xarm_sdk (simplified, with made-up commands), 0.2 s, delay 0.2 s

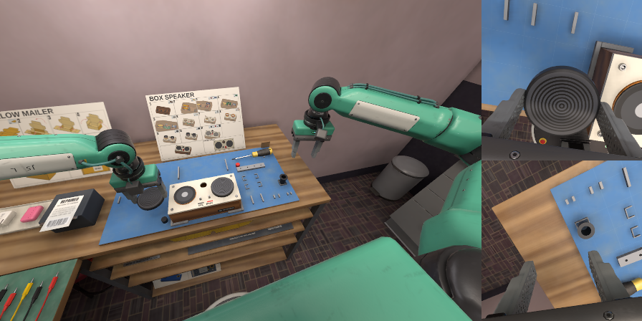R 478 -373 183, 0 -1 -100, 34 94 0, 59. L 518 154 113, 4 0 -100, -7 -100 0, 80. Base. Camera 132 -27 575, 68 -23 -70, -32 -95 0
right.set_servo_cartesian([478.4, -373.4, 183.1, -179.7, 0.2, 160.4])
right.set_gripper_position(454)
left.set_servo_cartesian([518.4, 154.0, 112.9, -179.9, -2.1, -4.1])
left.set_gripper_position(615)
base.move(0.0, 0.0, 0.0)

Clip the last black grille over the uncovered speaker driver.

right.set_servo_cartesian([478.8, -373.9, 182.9, -179.7, 0.3, 160.4])
left.set_servo_cartesian([509.8, 68.8, 115.5, -179.9, -4.3, -4.1])
left.set_gripper_position(540)
base.move(0.0, 0.1, 0.0)
